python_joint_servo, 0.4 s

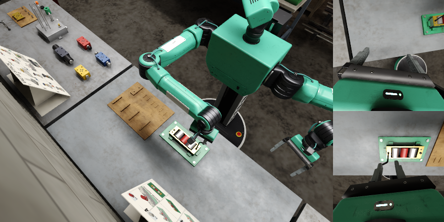R joints 96 3 -85 89 -84 96 76, 515 117 164, 0 0 -100, 18 -98 0, 36. L joints 99 113 -78 141 -83 75 11, 359 439 196, 49 -15 -86, -31 -95 -1, 110. Torso joints 601. Base. Camera 917 257 1084, -38 -33 -86, -69 72 2
right.servo_j([1.672, 0.052, -1.476, 1.549, -1.474, 1.673, 1.324])
right.gripper.move(0.036)
left.servo_j([1.728, 1.966, -1.369, 2.455, -1.449, 1.310, 0.198])
left.gripper.move(0.110)
torso.move(0.601)
base.move(0.000, 0.000, 0.000)

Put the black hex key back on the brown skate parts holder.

right.servo_j([1.656, 0.051, -1.449, 1.544, -1.484, 1.699, 0.419])
